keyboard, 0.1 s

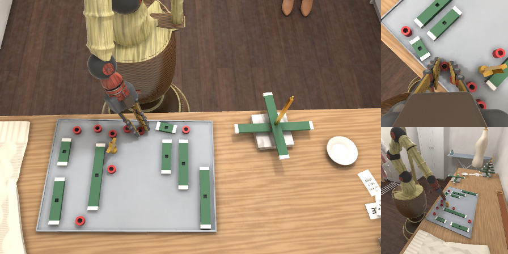R -138 1043 489, 32 90 -30, -68 -1 -74, 27. Base. Camera 1080, 3 90 43, 100 -4 0

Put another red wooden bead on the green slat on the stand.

> d1 r11 x26
